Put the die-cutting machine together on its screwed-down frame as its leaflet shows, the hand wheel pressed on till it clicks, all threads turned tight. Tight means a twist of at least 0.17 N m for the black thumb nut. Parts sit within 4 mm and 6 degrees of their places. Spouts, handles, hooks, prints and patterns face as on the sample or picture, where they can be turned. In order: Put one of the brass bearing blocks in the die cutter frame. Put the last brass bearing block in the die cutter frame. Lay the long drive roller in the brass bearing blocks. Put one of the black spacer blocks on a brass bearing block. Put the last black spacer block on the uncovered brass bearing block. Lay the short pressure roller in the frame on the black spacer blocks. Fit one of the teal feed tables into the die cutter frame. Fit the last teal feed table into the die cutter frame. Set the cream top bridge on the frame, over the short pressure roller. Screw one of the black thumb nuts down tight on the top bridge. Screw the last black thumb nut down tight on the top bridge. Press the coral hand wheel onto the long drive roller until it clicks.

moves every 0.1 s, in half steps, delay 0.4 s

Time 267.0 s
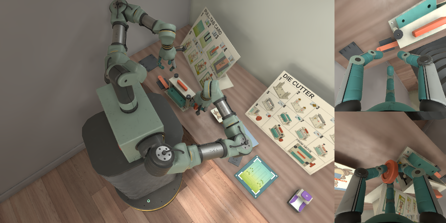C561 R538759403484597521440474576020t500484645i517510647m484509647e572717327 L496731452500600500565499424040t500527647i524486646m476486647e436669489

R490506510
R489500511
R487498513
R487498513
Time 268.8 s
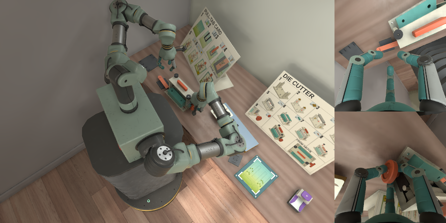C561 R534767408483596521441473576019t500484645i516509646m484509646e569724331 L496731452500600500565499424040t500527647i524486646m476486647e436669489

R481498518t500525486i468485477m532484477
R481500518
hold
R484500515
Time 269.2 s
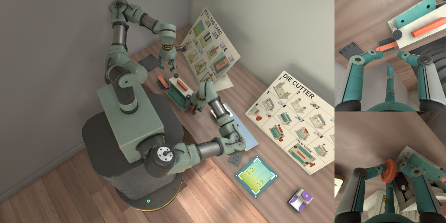C561 R534767409484596521441474577020t500481646i517506646m484506646e568724333 L496731452500600500565500424040t500527647i524486646m476486647e436669489

R489500508
R496500501
R500500494
R504500490
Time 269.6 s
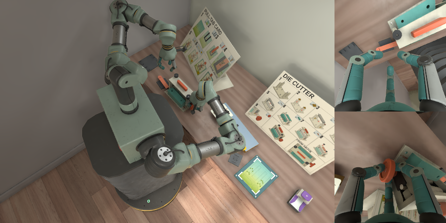C561 R533767409484597520441474577021t500478646i517503646m484503646e568723334 L497731452500600500565500424040t500527647i524486646m476486647e436669489

R507500487
R510500485
R509500483i468484476m532484475
R509500483
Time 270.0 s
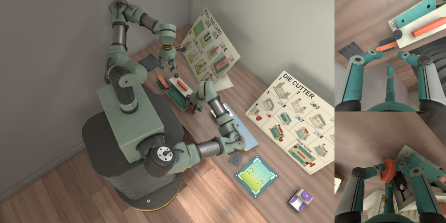C561 R533767409484597521441474576020t500479646i516504646m484504646e568724333 L496731452500600500566500424040t500527647i524486646m476486647e436669489

Rt500523487
hold
hold
R500500497
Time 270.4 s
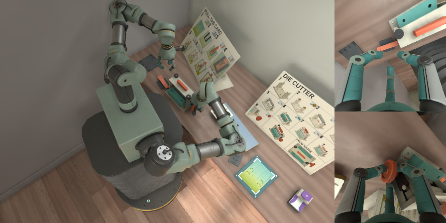C561 R535767407484596522441473576019t500482645i516507646m484507647e569724330 L496731453500600500566499424040t500527647i524486646m476486647e436669489

R497500500
R494500503
R494500506
hold
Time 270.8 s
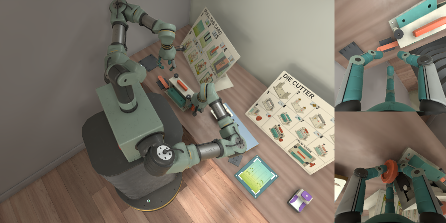C561 R535767407483596522441472576019t500483645i516508646m484508647e569724329 L496731453500600499566499424040t500527647i524486646m476486647e436669489

hold
R497500500t500522488
hold
hold
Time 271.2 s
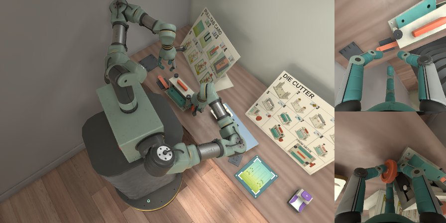C561 R535767407483596522441473576019t500483645i516507646m484507647e569724330 L496731452500600500565500424040t500527647i524486646m476486647e436669489

Rt500512495i482490490m518490489
Rt500500499i499500500m501500500
Rt500499500i501501500m499501500
Rt500498500i502501500m498501500
Rt500497500i503502500m497502500
Rt500492500i507505500m492506500
Rt500489501i508507500m491507500
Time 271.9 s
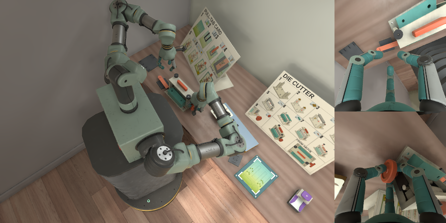C561 R534767408484596522441473576022t500480646i517507647m483507647e569724331 L496731452500600500565499424040t500527647i524486646m476486647e436669489

Rt500493501
Rt500498501i502503500m498503500
Rt500501500m500501500
Rm501500500
R499496499
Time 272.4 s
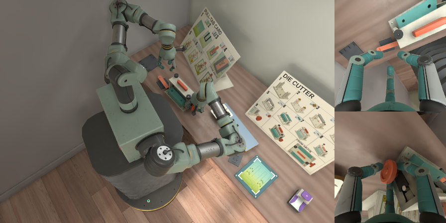C561 R534767408483596522441473576040t500471646i524513647m475513647e569724331 L496731453500600500565499424040t500527647i524486646m476486647e436669489

R499490499
R499478499
R499458499
R497436497
R499416496
R500400497
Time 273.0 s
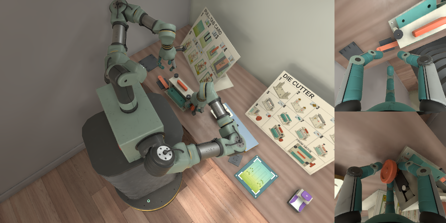C561 R534767408483596522441473576042t500471647i525514647m475514647e569724331 L496731452500600500565499424040t500527647i524486646m476486647e436669489

R500400497
R499406499
R497420497499500499500
R496436493496500499500i499503500
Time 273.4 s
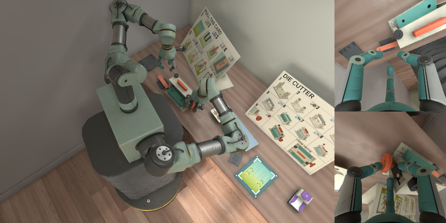C561 R534756408483596522441473576042t500471647i525514647m475514647e570719333 L496731452500600500565499424040t500527647i524486646m476486647e436669489

R495448477490500493500
R492450457482500487500
R491450442476500481500
R490454438475500480500i500499500
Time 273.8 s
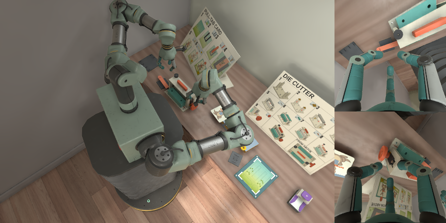C561 R534742408484596521441473576042t500471647i525514647m475514647e572708335 L496731452500600500565499424040t500527647i524486646m476486647e436669489

R491462442478500483500
R492474452482500487500
R493486465486500491500
R496496479492500494500
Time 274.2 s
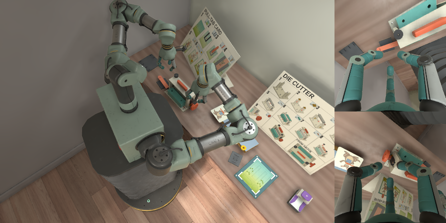C561 R533734401491599512439485578042t500471647i525515647m475514647e573698337 L496731453500600500565499424040t500527647i524486646m476486647e436669489

R497500489
R499500493
R499500496499500499500
hold
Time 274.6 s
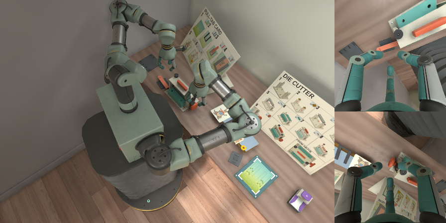C561 R532730394499600502439498579042t500471647i525514647m475514647e573689338 L496731452500600500565499424040t500527647i524486646m476486647e436669489

hold
hold
L499476499
L496456501
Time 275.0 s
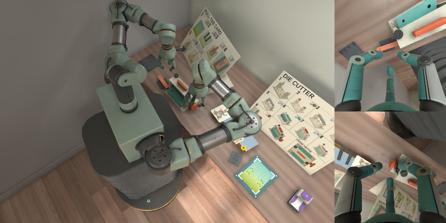C561 R532731393500600500439500579042t500471647i525514647m475514647e573688338 L496731452500600500565499424040t500527647i524486646m476486647e436669489

L494430503
L493418504
L494422503
L494436503e496468490
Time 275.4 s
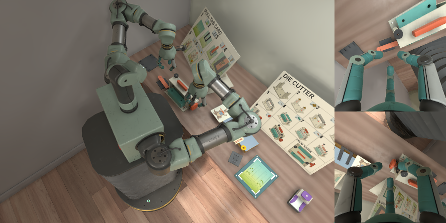C561 R532731393500600500439500579042t500471647i525514647m475514647e573688339 L496730453500600500566499424040t500527647i524486646m476486647e436669489

L494458500
L497474500
hold
hold
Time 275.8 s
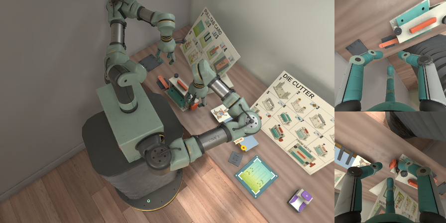C561 R532731393500600500439500579042t500471647i525514647m475514647e573688339 L495718454501600500565499424040t500527647i524486646m476486647e434665488

L500496497
hold
hold
hold
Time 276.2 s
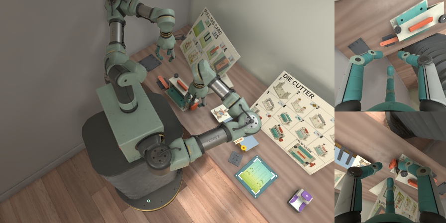C561 R532731393500600500439500579042t500471647i525514647m475514647e573688339 L495714454500600500565499424040t500527647i524486646m476486647e433661487

hold
hold
hold
hold
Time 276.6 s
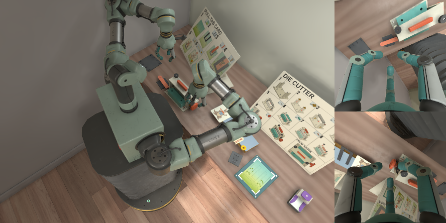C561 R532731393500600500439500579042t500471647i525514647m475514647e573688339 L495713454500600500565499424040t500527647i524486646m476486647e433661487

hold
hold
hold
hold
